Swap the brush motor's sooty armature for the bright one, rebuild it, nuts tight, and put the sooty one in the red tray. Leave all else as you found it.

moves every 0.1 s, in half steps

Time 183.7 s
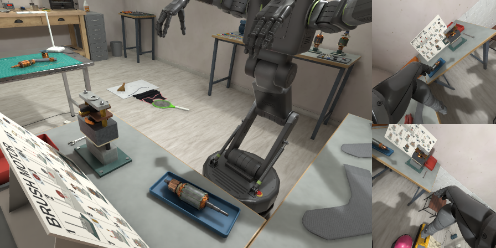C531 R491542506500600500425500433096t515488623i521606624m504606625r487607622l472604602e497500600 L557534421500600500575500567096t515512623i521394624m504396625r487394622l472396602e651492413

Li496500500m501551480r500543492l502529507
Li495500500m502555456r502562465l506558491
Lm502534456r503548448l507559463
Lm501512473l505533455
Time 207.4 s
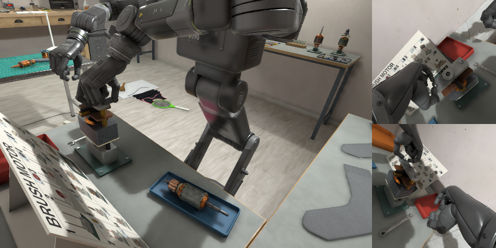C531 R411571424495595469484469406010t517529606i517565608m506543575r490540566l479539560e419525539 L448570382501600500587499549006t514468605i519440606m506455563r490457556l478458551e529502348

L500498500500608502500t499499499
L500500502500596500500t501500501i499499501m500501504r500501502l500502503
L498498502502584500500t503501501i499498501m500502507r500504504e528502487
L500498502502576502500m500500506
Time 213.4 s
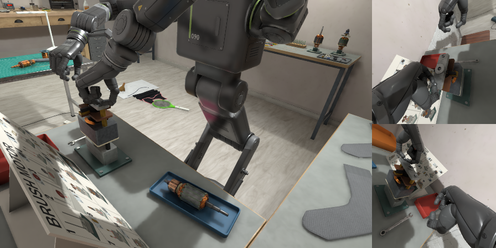C531 R411571424495595469484469406010t517529606i517565608m506543575r490540566l479539560e419525539 L448570382500600499600500497000t518465605i519445606m507455563r490457556l478458551e530473361

L504502497502428500500e498544472
L504502497500408500500e477548485
L502502500500392500500t502492497i501504500e458564492
L500500502500384500500e442570505
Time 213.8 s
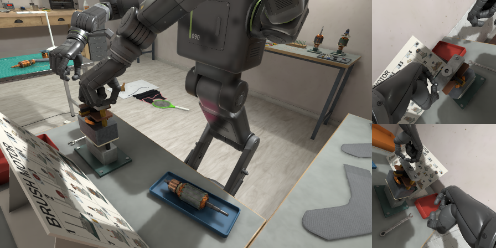C531 R411571424495595469484469406010t517529606i517565608m506543575r490540566l479539560e419525539 L448570382500600500586500551000t516464605i519447605m507455563r490457556l478458551e527482356

L501500504500380500500
L501500504498380500500i500504499
L499500506498378500500t504493498
L495500507500378502500i500503499e427560550
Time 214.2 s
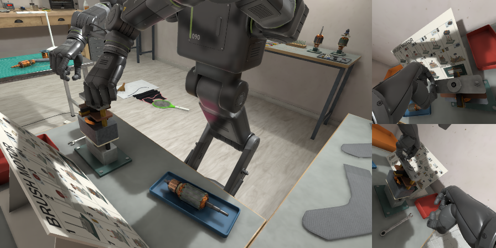C531 R411571424495595469484469406010t517529606i517565608m506543575r490540566l479539560e419525539 L450570382500600500524500597000t513460603i520450605m507455563r490457556l478458551e514491363

L493502509500378502500t505494499e437598536
Re500500500 L493502507500378500500i501504499e446624531
L492502503500378500500t507495499e452588542
Re500500500 L492504501500386500500e458530553
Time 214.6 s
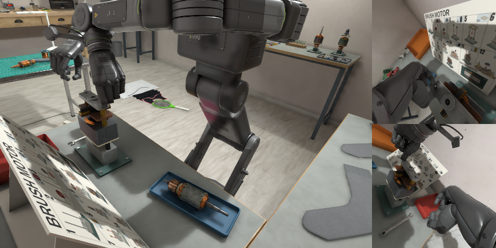C531 R411571424495595469484469406010t517529606i517565608m506543575r490540566l479539560e419525539 L451570383501600501446500584000t511457604i520450605m507455563r490457556l478458551e504509370

L490504500498424500500i500505499e472498541
L489502498498464500500t507496499i500505498
hold
Li501506497
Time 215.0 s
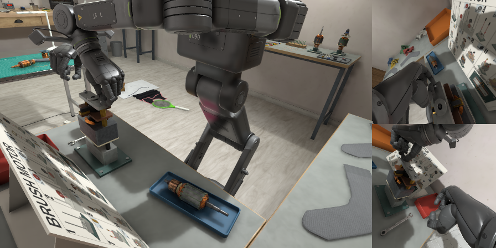C531 R411571424495595469484469406010t517529606i517565608m506543575r490540566l479539560e419525539 L450570384501600500421501562000t511456604i520449606m507455563r490457556l478458551e501508374

Li501507497
Lt507497499i501505498l500500501
L491500493t506503501i500498500m500500503r500500503
L491498493t505510502i499491501m500503507r500502508l500501504
Lt505513504i498488501m500503509r500501506l501502505
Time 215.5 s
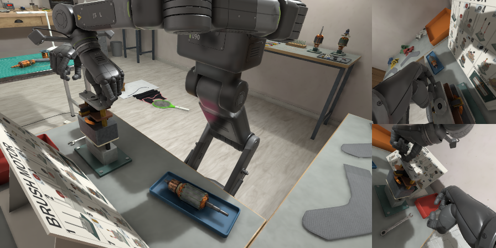C531 R411571424495595469484469406010t517529606i517565608m506543575r490540566l479539560e419525539 L450570384501600500421501562000t510458603i519444607m507457568r490459561l478459554e500508374

L493500491500524502500t507515505m500501508r500501503
L492500489500566502500t507514505r500500502e518500471
L494500487498602502500t510511502l500500502e533502452
L499498492500616502500t508505500r500500502e542486447
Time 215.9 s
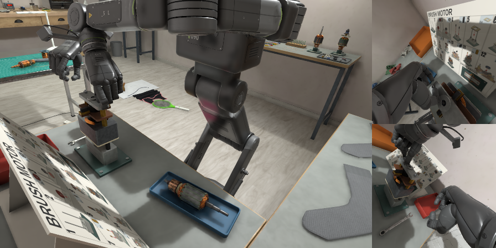C531 R410571424495595469484469406010t517529606i517565608m506543575r490540566l479539560e419525539 L449570383501600500458500591011t518472606i518437608m507457574r490459564l478460557e504508370

L501498496500620502500r500500502l500500502e550460447
L502498498500620502500t504501501r500501501
L502498500500620500500t499498499r500501501
L500498500500620500500t497497499l500501501
